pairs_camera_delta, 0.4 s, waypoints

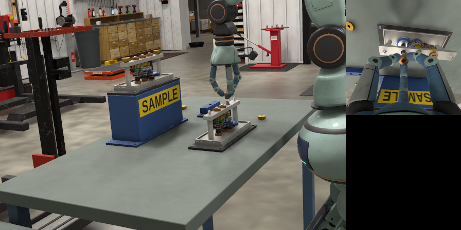R 172 -72 1535, 8 97 23, -81 19 -56, 16, tips 0 -15 146, 15 7 146, -13 9 145. Base. Camera 438, -8 -97 -23

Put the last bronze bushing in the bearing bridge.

position x=+2 y=+16 z=+3 grip=-15 thumb thumb_x=+0 thumb_y=+12 thumb_z=-6 index index_x=-15 index_y=-8 index_z=-8 middle middle_x=+14 middle_y=-8 middle_z=-8 | base forward=+0 left=+0 turn_left=+0.0
